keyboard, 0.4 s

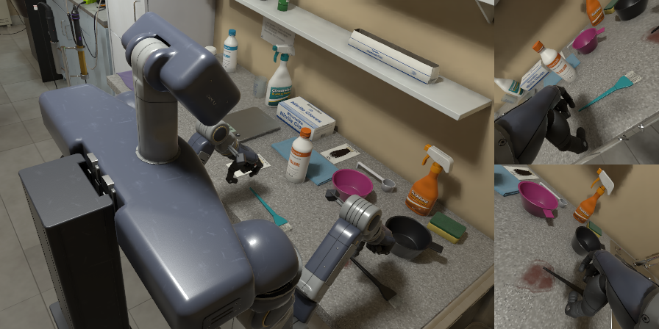R 387 807 693, -1 100 -1, 82 1 58, 27, tips 16 18 107, 16 75 108, 6 43 75, -10 40 67, -21 39 60. L 73 803 939, -1 100 0, -83 -1 -56, 27, tips 16 -17 110, 17 -73 107, 6 -43 74, -10 -40 66, -22 -39 59. Base. Camera 1797, 6 62 78, 99 -10 0

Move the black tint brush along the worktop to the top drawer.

R> d45 s28 e1 x8 thumb 0 6 -1 index 1 -6 -2 middle 0 0 -2 ring 0 0 -1 little 1 0 -2 L> d81 f2 s40 e1 x1 thumb 0 1 -6 index -1 -6 2 ring 0 0 1 little 0 0 1
